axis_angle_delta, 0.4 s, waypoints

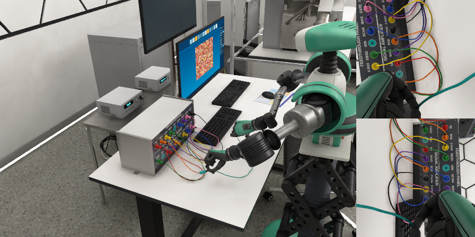R 408 -86 84, 51 -49 -71, 77 63 12, 0, tips 17 39 107, 19 52 108, 7 45 63, -10 43 57, -22 41 52. L 440 249 79, 48 58 -65, -75 66 3, 0, tips 17 -39 107, 19 -51 108, 7 -45 63, -10 -43 56, -22 -42 51. Base. Camera -33 1376 1031, 41 -77 -48, -89 -44 -6

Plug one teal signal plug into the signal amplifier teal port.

right position: 4.5 5.6 -0.3; rotation: 0.03 -0.27 0.96 18.0; thumb: 0.1 0.8 -0.4; index: 0.2 -0.7 -0.4; middle: 0.0 0.0 0.0; ring: 0.0 0.1 -0.1; little: 0.0 0.0 0.0
left position: 4.8 -2.2 -0.4; rotation: 0.12 -0.10 -0.99 16.6; thumb: 0.1 -0.8 -0.4; index: 0.2 0.7 -0.5; middle: 0.0 0.0 0.0; ring: 0.0 0.0 0.0; little: 0.0 0.0 0.0
base: 0.0 0.0 0.0
